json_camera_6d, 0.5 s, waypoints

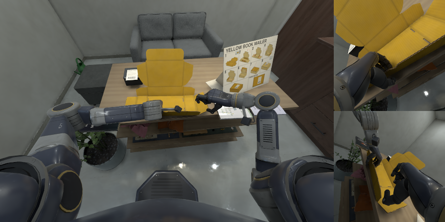R 173 -21 550, -39 34 85, -79 -61 -12, 30, tips 16 16 107, 16 78 108, 6 44 74, -10 40 66, -21 39 59. L -41 17 647, 1 55 83, 4 83 -55, 32, tips 15 -23 124, 21 -70 125, 4 -70 125, -13 -71 122, -28 -72 109. Base. Head 0 54. Camera 553, 0 -58 -81
{"right": {"position": [0.173, -0.021, 0.550], "rotation": [-0.476, 0.721, -0.504, -0.787, -0.605, -0.123], "gripper": 0.030, "thumb": [0.016, 0.016, 0.107], "index": [0.016, 0.078, 0.108], "middle": [0.006, 0.044, 0.074], "ring": [-0.010, 0.040, 0.066], "little": [-0.021, 0.039, 0.059]}, "left": {"position": [-0.041, 0.017, 0.647], "rotation": [0.999, -0.035, 0.013, 0.036, 0.832, -0.553], "gripper": 0.032, "thumb": [0.015, -0.023, 0.124], "index": [0.021, -0.070, 0.125], "middle": [0.004, -0.070, 0.125], "ring": [-0.013, -0.071, 0.122], "little": [-0.028, -0.072, 0.109]}, "base": [0.000, 0.000, 0.000], "head": [0.000, 0.951]}

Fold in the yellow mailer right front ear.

{"right": {"position": [0.171, -0.018, 0.548], "rotation": [-0.486, 0.711, -0.508, -0.772, -0.622, -0.131], "gripper": 0.030, "thumb": [0.016, 0.016, 0.107], "index": [0.016, 0.078, 0.108], "middle": [0.006, 0.044, 0.074], "ring": [-0.010, 0.040, 0.066], "little": [-0.021, 0.039, 0.059]}, "left": {"position": [-0.042, 0.028, 0.654], "rotation": [0.999, -0.027, 0.017, 0.032, 0.812, -0.583], "gripper": 0.031, "thumb": [0.015, -0.023, 0.124], "index": [0.021, -0.065, 0.124], "middle": [0.003, -0.073, 0.127], "ring": [-0.013, -0.070, 0.122], "little": [-0.028, -0.072, 0.109]}, "base": [0.000, 0.000, 0.000], "head": [0.000, 0.951]}
